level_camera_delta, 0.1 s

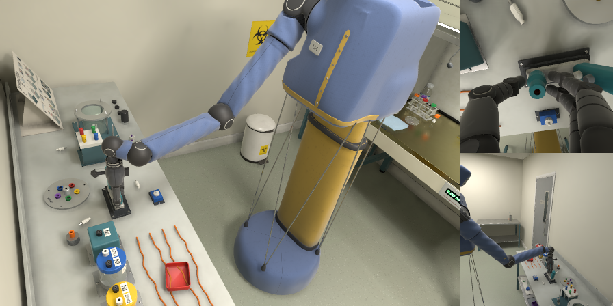R -313 1059 964, -1 100 1, -25 -1 97, 40, tips 0 -32 176, 15 31 178, -15 30 178. Base. Camera 1137, 8 62 78, 99 -14 0

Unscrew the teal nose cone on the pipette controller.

R500500500501552500501t500501500i500500500m500500500 B500500500
